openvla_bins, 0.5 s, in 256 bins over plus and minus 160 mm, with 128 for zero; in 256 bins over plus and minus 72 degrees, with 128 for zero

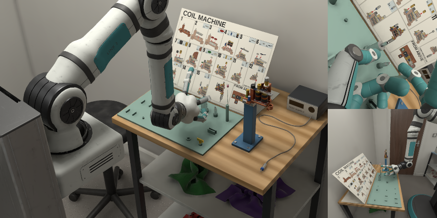R 114 -21 1849, 45 -17 88, 88 26 -40, 43, tips 0 -18 146, 111 -37 129, 21 29 147, -21 28 147, 20 7 93. Base. Camera 1162, -6 -80 -59

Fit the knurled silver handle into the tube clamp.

131 132 141 130 128 123 70 128 128 128 128 128 128 128 128 128 128 128 128 128 128 128 128 128 128
